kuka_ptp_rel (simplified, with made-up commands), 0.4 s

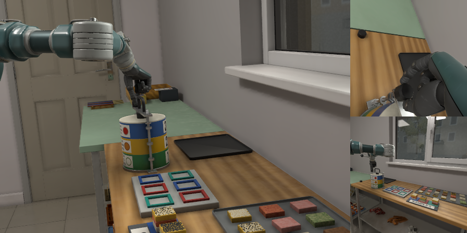R joints 72 83 -78 125 64 -56 38, 472 -272 1050, 0 0 -100, 98 20 0, 11, tips 4 29 125, 26 64 125, 7 45 69, -10 41 63, -22 41 56. Torso joints 779. Base. Camera -594 -1382 1272, 74 65 -18, 65 -76 -7

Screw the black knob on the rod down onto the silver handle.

PTP_REL {A1 0.00, A2 0.01, A3 0.00, A4 0.05, A5 -0.04, A6 -0.03, A7 0.05}
GRIP(0.0)
SET_thumb({thumb_x 0.9, thumb_y -6.3, thumb_z 0.8})
SET_index({index_x -3.5, index_y 7.0, index_z 2.4})
